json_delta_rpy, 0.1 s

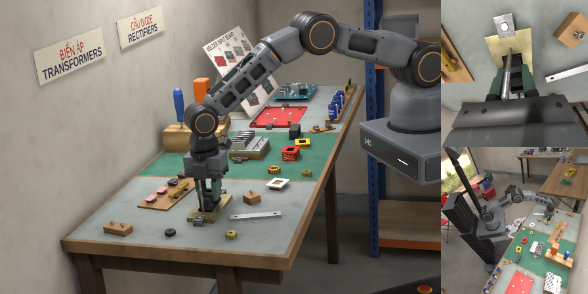R 650 21 43, 0 0 -100, -82 58 0, 27. Base. Camera 948 1360 644, -23 -91 -33, -95 28 -10

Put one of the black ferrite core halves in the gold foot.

{"arm": {"grip": 0.44}}
